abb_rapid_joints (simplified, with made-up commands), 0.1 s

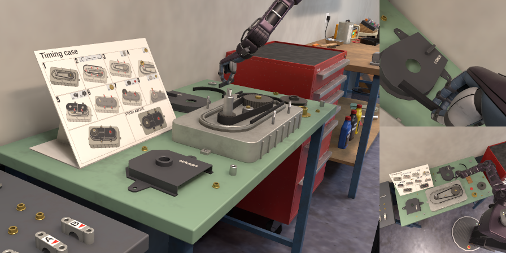R joints 71 65 -118 84 30 -44 110, 466 -449 104, 0 -1 -100, 70 -71 1, 2, tips 13 32 104, 20 45 105, 6 47 105, -8 35 49, -18 34 44. Torso joints 883. Base. Camera 978 997 455, -24 -91 -33, -97 23 7
MoveAbsJ [71.2,64.8,-118.3,84.1,30.0,-44.2,109.6], v10, fine, tool0;
g_MoveTo 1.8;
Set_thumb [12.6,31.6,104.2];
Set_index [19.9,45.3,105.2];
Set_middle [5.6,46.7,105.0];
Set_ring [-8.4,34.8,49.0];
Set_little [-18.0,33.9,44.3];
Set_torso [883.3];
Set_base [0.0,0.0,0.0];

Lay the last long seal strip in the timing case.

MoveAbsJ [73.9,58.6,-117.1,85.0,33.1,-51.2,109.9], v300, fine, tool0;
g_MoveTo 0.0;
Set_thumb [13.6,36.9,102.9];
Set_index [19.1,42.0,104.1];
Set_middle [5.1,44.2,103.8];
Set_ring [-8.4,34.8,50.0];
Set_little [-17.4,33.9,44.9];
Set_torso [882.4];
Set_base [0.0,0.1,0.0];
